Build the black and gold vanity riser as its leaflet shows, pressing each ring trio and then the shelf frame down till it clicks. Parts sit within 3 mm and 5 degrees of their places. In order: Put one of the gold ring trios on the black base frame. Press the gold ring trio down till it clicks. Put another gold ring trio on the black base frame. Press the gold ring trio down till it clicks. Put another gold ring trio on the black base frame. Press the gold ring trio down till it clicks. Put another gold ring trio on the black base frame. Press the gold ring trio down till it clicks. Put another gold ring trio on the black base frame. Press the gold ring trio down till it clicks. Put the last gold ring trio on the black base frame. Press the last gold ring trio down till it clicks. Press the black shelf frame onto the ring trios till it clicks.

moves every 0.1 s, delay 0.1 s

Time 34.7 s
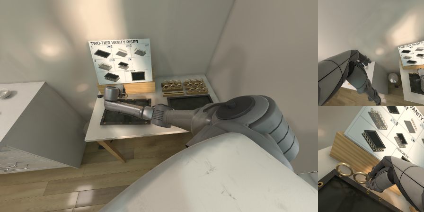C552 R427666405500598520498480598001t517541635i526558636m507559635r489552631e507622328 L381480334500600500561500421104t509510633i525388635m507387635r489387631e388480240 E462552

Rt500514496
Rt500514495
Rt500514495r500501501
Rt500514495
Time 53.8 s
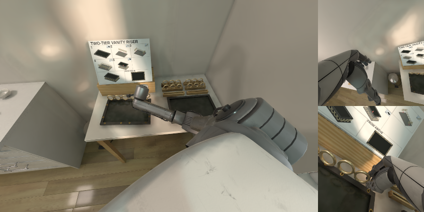C552 R470667406500599517497483598002t517542634i525560635m507559635r489555632e546633325 L381480334500600500561500421104t509510633i525388635m506387635r489387631e388480241 E462552

Rt499510497
R499499499500502500500t499510497
R498500499501505500500t499511496
R498500498501506499500t499511496
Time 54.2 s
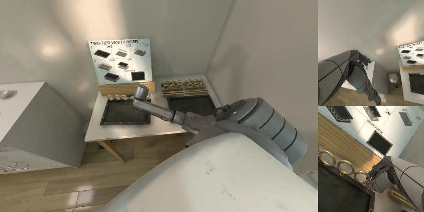C552 R470667406500599517497483598002t517541634i525560635m507559635r489555632e546633325 L381480334500600500561500421104t509510633i525388635m506387635r489387631e388480241 E462552

R499499498t499511496
Rt499511497m499495497
Rt499511497
Rt499511497
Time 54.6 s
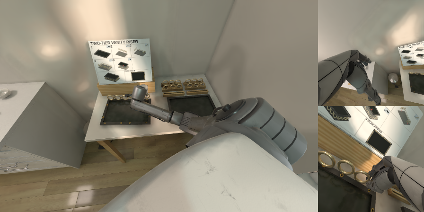C552 R470668406502598518503482598002t517541634i525560635m506559635r489555632e543633324 L381480334500600500561500421104t509510633i525388635m507387635r489387631e388480241 E462552

Rt499511496
R500500499t499511496
R500501500499500500500t499511496
Rt499511496
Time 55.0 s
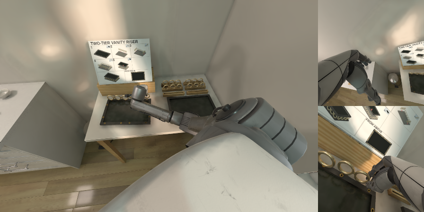C552 R469668406502598518503482598002t517541634i525560635m506559634r489555632e543633324 L381480334500600500561500421104t509510633i525388635m507387635r489387631e388480241 E462552

R501500499t499511496
Rt499511497
R500500499t499511497
R500501499t499511497
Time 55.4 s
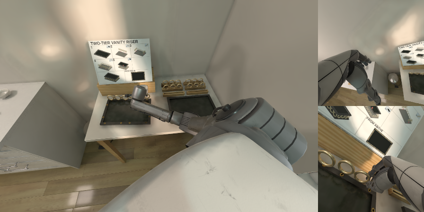C552 R470669406502599517503483599002t517541634i525560635m506559634r489555632e543633324 L381480334500600500561500421104t509510633i525388635m506387635r489387631e388480241 E462552

R500502499t499511496
R501503499t499511496
Rt499511496
R501502498t499512496i498493497
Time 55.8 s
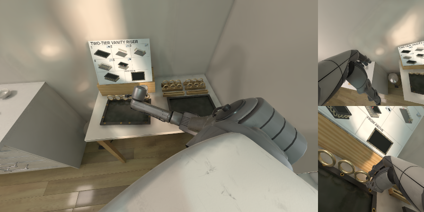C552 R469669406501599517503483598002t517542634i525560635m506559634r489555632e543633324 L381480334500600500561500421104t509510633i525388635m506387635r489387631e388480241 E462552

Rt499514495i498492497m500495498
R501502499500501500500t499516494i498491496m500494497
Rt499516494
R501502499500500500500t499515494
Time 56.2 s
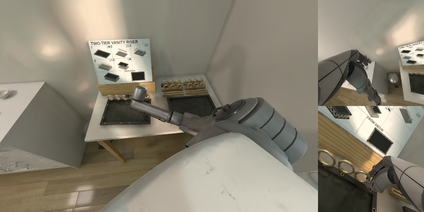C552 R469669406501598517504483598001t517542634i525560635m506559634r489555632e542634324 L381480334500600500561500421104t509510633i525388635m506387635r489387631e388480241 E462552

Rt499515494
Rt498515494
R501499499t498515495
R501496499t498515495m500495498
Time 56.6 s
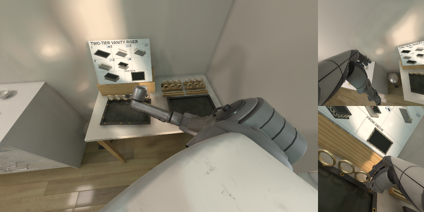C552 R469670406501598518503482598001t517542634i525560635m506558634r489555632e543634324 L381480334500600500561500421104t509510633i525388635m507387635r489387631e388480241 E462552

R501495499t498516494e500497505
Rt497510496i499494498m500496498
R500497499t497510496
Rt497510496
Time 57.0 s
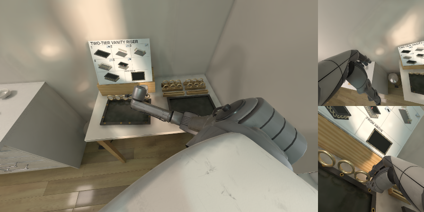C552 R470669406502598517504483598002t517542634i525560635m506559634r489555632e543633325 L381480334500600500561500421104t509510633i525388635m506387635r489387631e388480241 E462552

Rt497510497
Rt497511497m500496499
Rt497511497
R501499499499500502500t497511496
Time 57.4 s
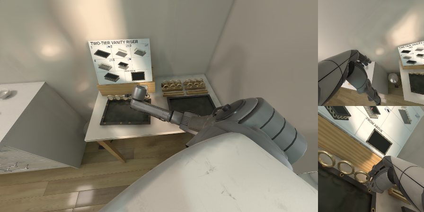C552 R469668406501598517504483598002t517541634i525560635m506559634r489555632e543633325 L381480334500600500561500421104t509510633i525388635m507387635r489387631e388480241 E462552

R501499499499499503500t497511496
Rt497511496
Rt497510497
R501500498t497510497
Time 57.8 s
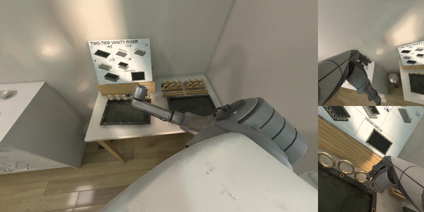C552 R469668406499599516503484599002t517541634i525560635m506559635r489555632e544633325 L381480334500600500561500421104t509510633i525388635m506387635r489387631e388480241 E462552

R500501498t497511497
R500501499t497511496
R500502499t497511496
R501502499t497511496
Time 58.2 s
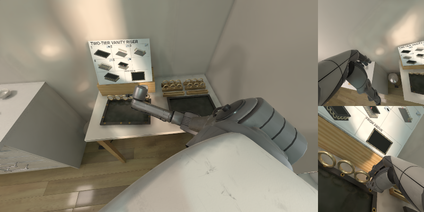C552 R469669406499599516503484599002t517541634i525560635m506559635r489555632e544633325 L381480334500600500561500421104t509510633i525388635m507387635r489387631e388480241 E462552

R500502499t497511496
R500501499t497511496
Rt497511496
Rt497510496
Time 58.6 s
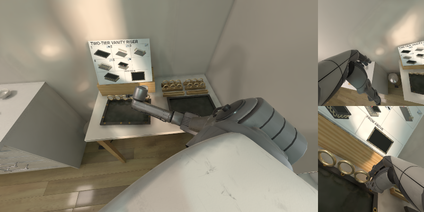C552 R469670406499599516503484599002t517541634i525560635m506559635r489555632e544633324 L381480334500600500561500421104t509510633i525388635m506387635r489387631e388480241 E462552

Rt497510496
Rt497513495i498493497m500495497
R501501499t498520492i498489496m500493496
R501502499t498516495i499491497m500495498
R500502499t499505498i500497499m500498499
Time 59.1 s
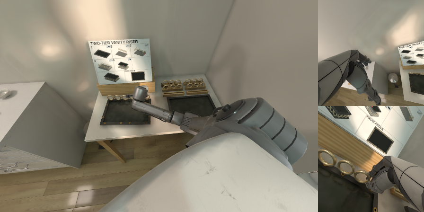C552 R469670406499599516503484599002t517541634i525560635m506558634r489555632e544634324 L381480334500600500561500421104t509510633i525388635m507387635r489387631e388480241 E462552

Rt500499500i500501500m500501500
Rt500499500m500501500r500501500
Rt500499500i500501500m500501500r500502500
Rt500499500i500501500m500501500r500502500
Rt500497500i500504500m500503500r500504500
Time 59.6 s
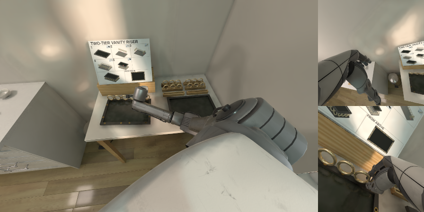C552 R469671406499599516503484599005t517539634i525561635m506560635r489556632e544634324 L381480334500600500561500421104t509510633i525388635m507387635r489387631e388480241 E462552

Rt499495500i500505500m500507500r500506500
Rr500509500
Rr500508500
Ri499501500
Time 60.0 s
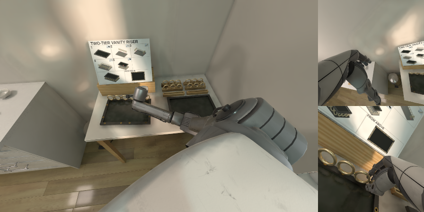C552 R469671406499599516503484599016t516535634i525566635m506567635r489564632e544634324 L381480334500600500561500421104t509510633i525388635m507387635r489387631e388480241 E462552

hold
R500497499
R493490498
R486482498
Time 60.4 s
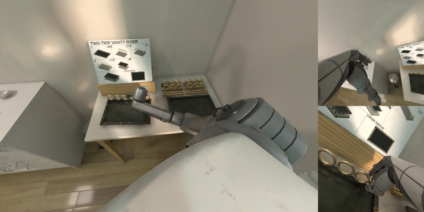C552 R469671406499599516503484599017t516534634i524567635m506567635r489568632e544634324 L381480334500600500561500421104t509510633i525388635m506387635r489387631e388480241 E462552

R483479498
R484480498
R490487498
hold
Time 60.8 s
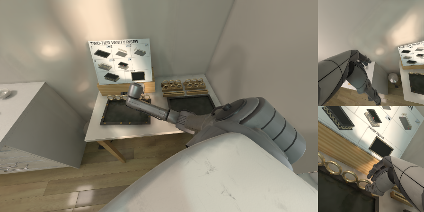C552 R462663405499599516503484599017t516534634i524567635m506567635r489568632e538632326 L381480334500600500561500421104t509510633i525388635m507387635r489387631e388480241 E462552

hold
Rt500501500r500498500
Rt501504500i500496500m501496500r500494500
hold
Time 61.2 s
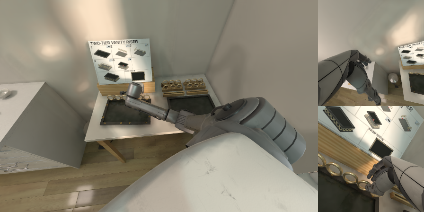C552 R462663405499599516503484599016t516535634i524567635m506567635r489566632e537632326 L381480334500600500561500421104t509510633i525388635m507387635r489387631e388480241 E462552

Rt501504500i500496500m500496500r500494500
Rt501503500i500496500m500496500r500494500
Rt500503500i500496500m500496500r500494500
R501499499t500503500i500496500m500496500
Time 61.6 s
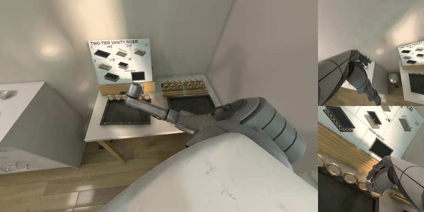C552 R462663405499599516503484599005t517540634i525561635m507561635r489558632e537632326 L381480334500600500561500421104t509510633i525388635m506387635r489387631e388480241 E462552

Rt500503500i500496500m500496500
Rt501503500i500496500m500496500
Rt501504500m500496500
Rt500501500i500499500m499500500r500499500
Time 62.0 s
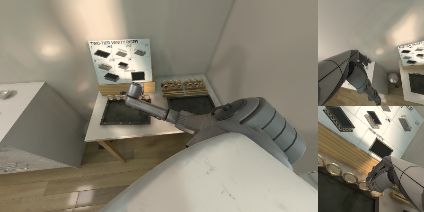C552 R462663405499599516503484599000t517543634i525556635m507557635r489555632e537632326 L381480334500600500561500421104t509510633i525388635m507387635r489387631e388480241 E462552

R500500499t500506498i499497499m500499499r500497500
Rt500506498
R500501499t501507498i499496499m500497499r500497500
R501503499t500507498
R501505498t500506498
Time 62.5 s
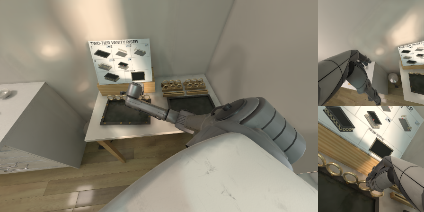C552 R462663405499599516503484599000t517544634i524556635m507557635r489552632e537632326 L381480334500600500561500421104t509510633i525388635m507387635r489387631e388480241 E462552

R501507498t500506498
R501509498t500506498i500496498
R501510498t500506498
R501510498t500506498
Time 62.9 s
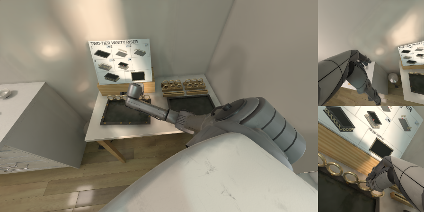C552 R462663406498599517503483598000t518545634i525556636m506558636r489551632e537632327 L381480334500600500561500421104t509510633i525388635m506387635r489387631e388480241 E462552

Rt500505498m500495498
hold
hold
R501500498
R502491498t500504499i499497499m500497499e500497506
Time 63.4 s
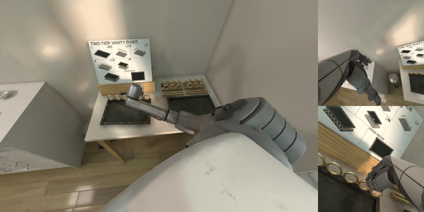C552 R462664406498598517503483598000t518545634i525556635m507558636r489551632e537632327 L381480335500600500561500421104t509510633i525388635m507387635r489387631e387480242 E462552

R506478500t500501500i500499500m500498499
R515468502t500499500i500501500m500502500r500501500
R531476506499499500500t499494501i500506500m500506501r500508500
R545489510499498500500t498491500i501509500m500509500r500513500
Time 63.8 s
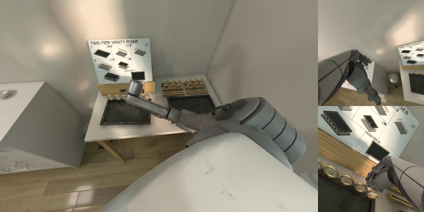C552 R465656405499599516503484599000t518544634i525556636m507557635r489552632e540631327 L381480334500600500561500421104t509510633i525388635m507387635r489387631e388480240 E462552

R551497512500497499500t498488500i500512500m500510500r500519501e542496503
R552499513500497499500t498491500i499510500m500509500r500512500
R552499513499498500500i499506500m500505500
R551499512499498500500r500501499
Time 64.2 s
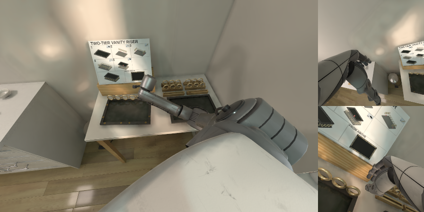C552 R484654410499599516499484599020t516532634i525568635m507569635r489570632e556630329 L381480334500600500561500421104t509510633i525388635m507387635r489387631e388480241 E462552

R551499512500498500500
R551499512500498499500e540488498
R550499513500498499500
R549500516500498500500
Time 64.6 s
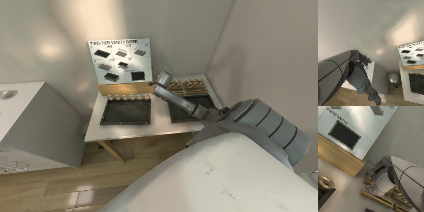C552 R506654416499599515496485599024t515530634i525571635m507571635r489571631e574627326 L381480334500600500561500421104t509510633i525388635m507387635r489387631e388480241 E462552

R546501522500498500500
R543502528500498500500
R538503534500498499500
R533505535500498499500e508482516
